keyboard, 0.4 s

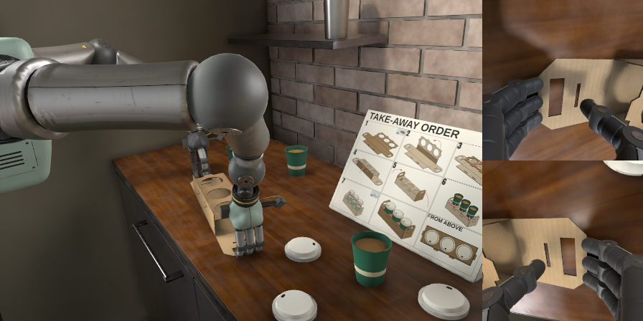R -38 523 823, -10 93 34, 27 36 -89, 42, tips 0 -29 145, 23 30 147, 0 30 147, -23 31 147. L -175 523 1268, 12 93 -34, 28 -36 -89, 42, tips 0 30 145, 23 -30 147, 0 -30 147, -23 -31 147. Base. Camera 1452, -3 36 93, 100 8 0

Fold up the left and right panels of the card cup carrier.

R> a1 r12 x15 index 0 -2 -1 middle 0 -1 0 ring 0 -2 0 L> r12 s2 x14 middle 0 2 -1 ring 0 2 -1
